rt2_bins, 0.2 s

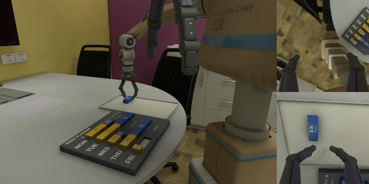R 295 -554 58, -1 0 -100, -79 62 1, 37, tips 0 -27 146, 0 26 146. L 358 197 369, 0 0 -100, 0 -100 0, 126, tips 0 75 146, 0 -74 147. Base. Camera 454 455 399, -20 -93 -30, -98 21 -1

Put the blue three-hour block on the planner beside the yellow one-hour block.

0 125 100 127 128 128 128 181 128 128 128 128 128 128 128 128 128 128 128 128 0 128 128 128 128 128 128 128 128 128
